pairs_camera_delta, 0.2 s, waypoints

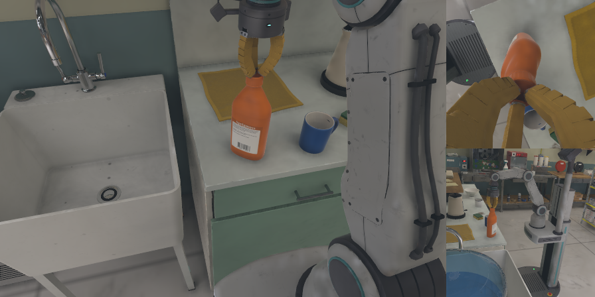R 72 -169 611, -1 69 72, -18 -71 68, 9. Camera 1452, 1 -70 -71

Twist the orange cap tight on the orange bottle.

position x=+0 y=+11 z=+10 rotation rx=-1.0 ry=+17.8 rz=+17.9 grip=-4
